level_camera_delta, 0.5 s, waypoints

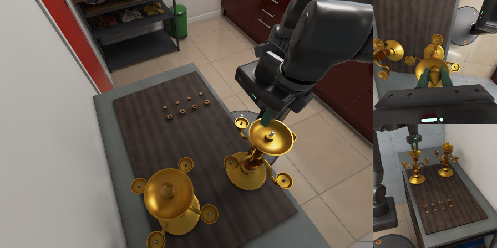R 193 384 257, -1 100 1, 78 0 62, 27. Base. Camera 1581, -4 84 54, 100 4 0

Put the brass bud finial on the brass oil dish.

R518490464499480499490 B500500500
